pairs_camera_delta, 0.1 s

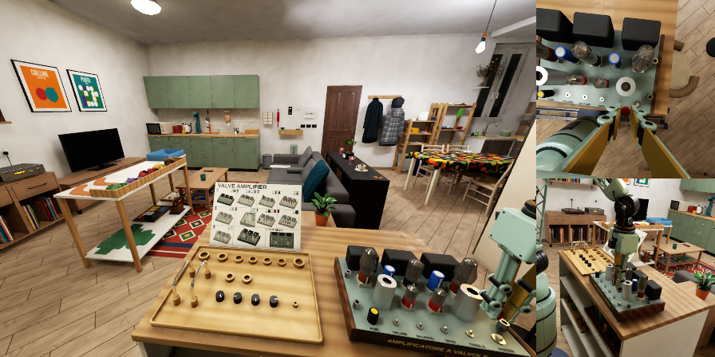R 541 303 446, -3 93 36, 98 9 -15, 20. Base. Head -17 20. Camera 1485, 0 -94 -34

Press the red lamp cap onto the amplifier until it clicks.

position x=+30 y=+35 z=+8 rotation rx=-0.7 ry=+0.6 rz=-1.6 grip=-20 | base forward=+0 left=+0 turn_left=+0.0
